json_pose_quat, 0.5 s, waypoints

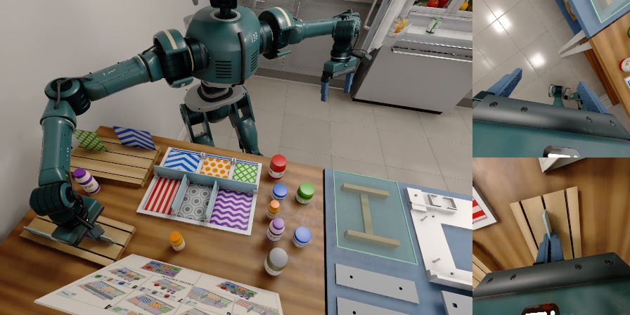R 398 -617 48, 1 0 -100, 69 -73 1, 3. L 356 292 185, 30 0 -95, 1 -100 0, 110. Base. Camera 790 -417 710, -52 34 -78, 51 86 3
{"right": {"position": [0.398, -0.617, 0.048], "rotation": [0.002, 0.929, 0.370, 0.003], "gripper": 0.003}, "left": {"position": [0.356, 0.292, 0.185], "rotation": [0.000, 0.989, 0.003, 0.150], "gripper": 0.110}, "base": [0.000, 0.000, 0.000]}

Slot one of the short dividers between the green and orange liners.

{"right": {"position": [0.397, -0.616, 0.069], "rotation": [0.002, 0.930, 0.368, 0.004], "gripper": 0.000}}
